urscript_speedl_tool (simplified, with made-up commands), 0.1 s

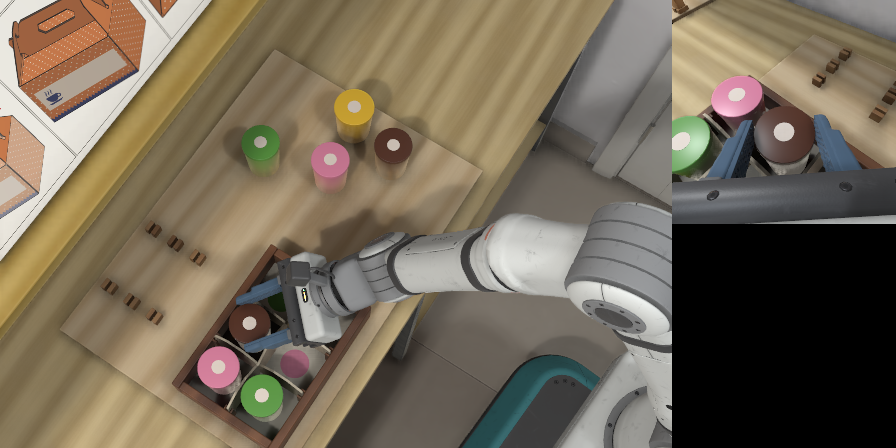R -111 1228 303, -81 57 -17, -20 0 98, 53. Base. Camera 1334, 0 94 34, 100 0 0

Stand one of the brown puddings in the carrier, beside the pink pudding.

speedl(in_tool([-0.010, 0.001, 0.009, 0.00, 0.00, 0.00]), a=5)
rq_move(149)
set_base([0.000, 0.000, 0.00])
